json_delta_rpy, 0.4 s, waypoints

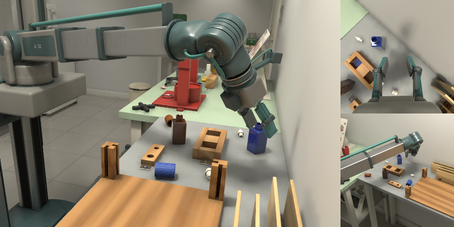R 867 -279 110, 40 41 -82, 71 -70 0, 47. Camera 833 -936 345, -24 91 -33, 96 27 4

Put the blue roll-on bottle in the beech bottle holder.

{"arm": {"position": {"x": 3.2, "y": 61.8, "z": 8.2}, "rotation": {"roll": -15.1, "pitch": 15.8, "yaw": -2.6}, "grip": 0.56}}
